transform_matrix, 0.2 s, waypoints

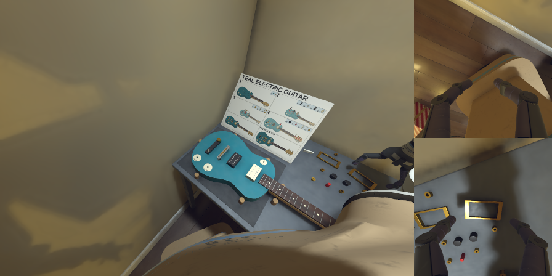R 108 -759 819, 0 1 -100, -99 -17 0, 102, tips 0 -60 146, 0 59 146. L 50 330 431, 0 0 -100, 84 -54 0, 40, tips 0 28 146, 0 -28 147. Base. Head -20 49. Camera 94 -30 1344, 62 -23 -75, -34 -94 0
right matrix: 0.169 -0.986 0.001 0.108 -0.986 -0.169 0.010 -0.759 -0.010 -0.003 -1.000 0.819; gripper: 0.102; thumb: 0.000 -0.060 0.146; index: 0.000 0.059 0.146
left matrix: 0.541 0.841 0.001 0.050 0.841 -0.541 -0.001 0.330 0.000 0.001 -1.000 0.431; gripper: 0.040; thumb: 0.000 0.028 0.146; index: 0.000 -0.028 0.147
base: 0.000 0.000 0.000
head: -0.351 0.849

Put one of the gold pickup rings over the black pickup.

right matrix: 0.167 -0.986 -0.001 0.108 -0.986 -0.167 0.001 -0.763 -0.001 0.000 -1.000 0.816; gripper: 0.103
left matrix: 0.541 0.841 0.000 0.050 0.841 -0.541 -0.001 0.330 -0.001 0.001 -1.000 0.431; index: 0.000 -0.028 0.146
